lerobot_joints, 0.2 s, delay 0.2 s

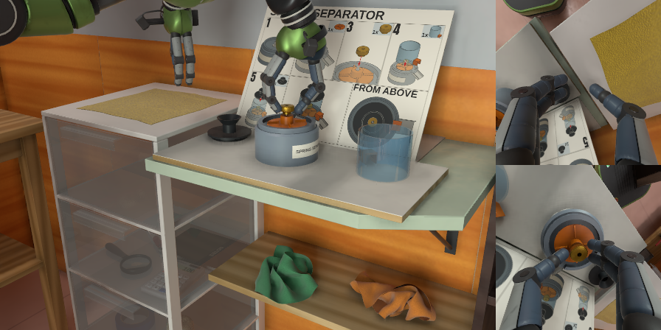R joints -24 39 52 -21 -71 -132, 663 18 112, -19 7 -98, -91 36 21, 28, tips 0 -23 145, 12 22 147, -12 22 146. L joints -2 15 93 -39 -96 -111, 573 273 137, 0 0 -100, 26 97 0, 32, tips 0 25 145, 12 -24 147, -12 -24 146. Torso joints 752. Camera 88 -741 354, 50 79 -35, 84 -54 -2
{"right_j1.pos": -23.9, "right_j2.pos": 39.4, "right_j3.pos": 51.5, "right_j4.pos": -20.8, "right_j5.pos": -71.5, "right_j6.pos": -131.7, "right_grip.pos": 22, "right_thumb_x.pos": 0.0, "right_thumb_y.pos": -23.0, "right_thumb_z.pos": 145.3, "right_index_x.pos": 11.5, "right_index_y.pos": 21.7, "right_index_z.pos": 146.6, "right_middle_x.pos": -11.5, "right_middle_y.pos": 22.0, "right_middle_z.pos": 146.2, "left_j1.pos": -2.0, "left_j2.pos": 15.1, "left_j3.pos": 92.9, "left_j4.pos": -38.8, "left_j5.pos": -95.5, "left_j6.pos": -111.3, "left_grip.pos": 26, "left_thumb_x.pos": 0.0, "left_thumb_y.pos": 25.3, "left_thumb_z.pos": 145.2, "left_index_x.pos": 11.5, "left_index_y.pos": -23.9, "left_index_z.pos": 146.6, "left_middle_x.pos": -11.5, "left_middle_y.pos": -24.4, "left_middle_z.pos": 146.4, "t1.pos": 752.2}

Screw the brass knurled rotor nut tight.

{"right_j1.pos": -24.2, "right_j2.pos": 40.3, "right_j3.pos": 49.9, "right_j4.pos": -24.4, "right_j5.pos": -75.8, "right_j6.pos": -119.4, "right_grip.pos": 16, "right_thumb_x.pos": 0.0, "right_thumb_y.pos": -18.2, "right_thumb_z.pos": 145.3, "right_index_x.pos": 11.5, "right_index_y.pos": 16.8, "right_index_z.pos": 146.6, "right_middle_x.pos": -11.5, "right_middle_y.pos": 19.0, "right_middle_z.pos": 146.2, "left_j1.pos": -2.0, "left_j2.pos": 15.0, "left_j3.pos": 93.0, "left_j4.pos": -38.8, "left_j5.pos": -95.5, "left_j6.pos": -111.3, "left_grip.pos": 26, "left_thumb_x.pos": 0.0, "left_thumb_y.pos": 25.5, "left_thumb_z.pos": 145.6, "left_index_x.pos": 11.5, "left_index_y.pos": -24.2, "left_index_z.pos": 146.9, "left_middle_x.pos": -11.5, "left_middle_y.pos": -24.8, "left_middle_z.pos": 146.7, "t1.pos": 752.2}
